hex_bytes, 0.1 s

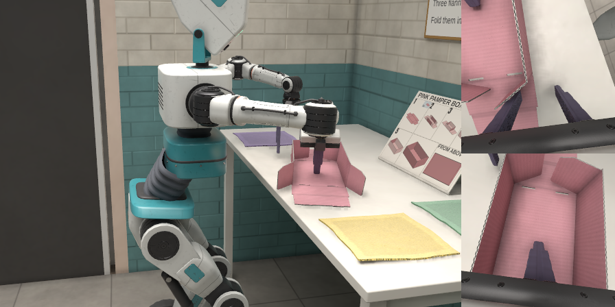R 308 518 1649, 5 90 42, 99 -1 -10, 0. L 236 506 1861, 0 100 0, -100 0 10, 75. Base. Camera 536, 0 27 96, 100 -1 0

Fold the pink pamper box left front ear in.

800800800800800800FF98817C78088008008006AC800800800
